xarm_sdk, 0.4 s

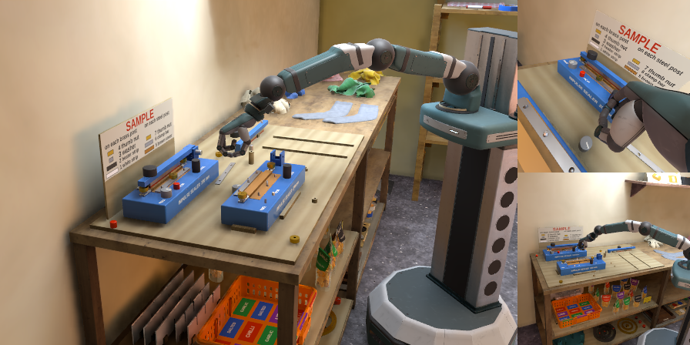R 872 -6 118, 13 28 -95, 91 -42 0, 0, tips 17 39 106, 20 51 107, 7 44 68. Base. Camera 1430 1458 701, -37 -85 -37, -92 40 1
arm.set_servo_cartesian([872.1, -6.4, 117.9, 179.9, -18.2, 65.0])
arm.set_gripper_position(0)
arm.move_thumb(17.2, 39.4, 105.8)
arm.move_index(19.9, 51.0, 107.2)
arm.move_middle(6.7, 43.9, 68.4)
base.move(0.0, 0.0, 0.0)

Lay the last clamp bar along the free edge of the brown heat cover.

arm.set_servo_cartesian([872.2, -6.4, 117.8, 179.9, -18.3, 65.1])
arm.move_thumb(17.7, 41.5, 105.2)
arm.move_index(20.3, 49.9, 106.4)
arm.move_middle(6.7, 43.9, 68.8)
base.move(0.0, 0.0, -8.8)
